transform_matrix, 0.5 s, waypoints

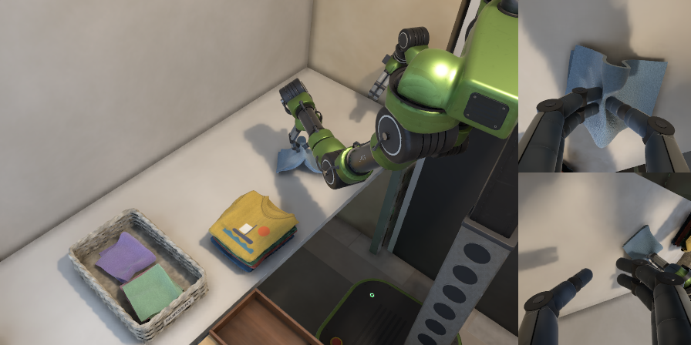R 429 -374 1012, 22 48 -85, -25 87 43, 30, tips 0 -24 146, 12 23 147, -12 23 147. L 533 -90 893, 10 10 -99, -71 -69 -14, 3, tips 0 9 142, 12 -10 144, -12 -13 145. Base. Camera -140 978 2050, 44 -54 -72, -77 -64 1
right matrix: -0.941 -0.253 0.224 0.429 -0.117 0.867 0.484 -0.374 -0.317 0.429 -0.846 1.012; gripper: 0.030; thumb: 0.000 -0.024 0.146; index: 0.012 0.023 0.147; middle: -0.012 0.023 0.147
left matrix: 0.696 -0.711 0.096 0.533 -0.718 -0.689 0.097 -0.090 -0.003 -0.136 -0.991 0.893; gripper: 0.003; thumb: 0.000 0.009 0.142; index: 0.012 -0.010 0.144; middle: -0.012 -0.013 0.145
base: 0.000 0.000 0.000

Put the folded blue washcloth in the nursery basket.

right matrix: -0.941 -0.252 0.224 0.429 -0.117 0.867 0.484 -0.374 -0.317 0.429 -0.846 1.012; index: 0.012 0.023 0.146
left matrix: 0.646 -0.624 0.439 0.583 -0.763 -0.533 0.366 -0.033 0.005 -0.571 -0.821 0.977; gripper: 0.000; thumb: 0.000 -0.013 0.129; index: 0.012 0.009 0.135; middle: -0.012 0.010 0.135
